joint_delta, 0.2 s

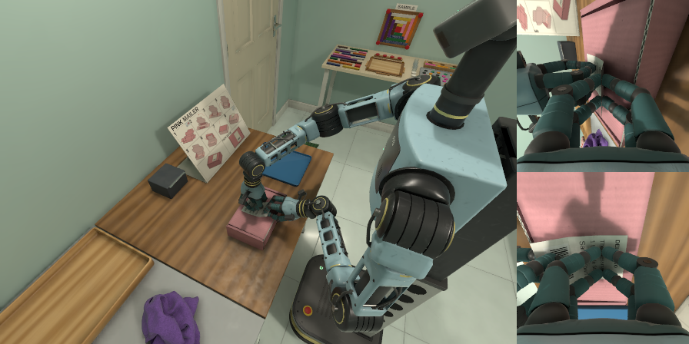R joints 60 -1 -84 57 61 -79 59, 477 43 841, -1 0 -100, 100 1 -1, 0, tips 18 -10 127, 19 7 127, -19 7 127, -19 -8 127. L joints -2 20 -61 107 -47 -67 76, 409 41 852, 85 1 -53, -53 -1 -85, 0, tips 18 4 129, 19 -6 130, -19 -6 130, -19 4 130. Torso joints 780. Base. Camera 207 558 1636, 30 -62 -72, -90 -44 0

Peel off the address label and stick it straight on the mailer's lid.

R497498496494496505500507t500497503i500504502m500504502r500497502 L500500500504501498497500t500502500i500499500m500499500r500502500 B500500500
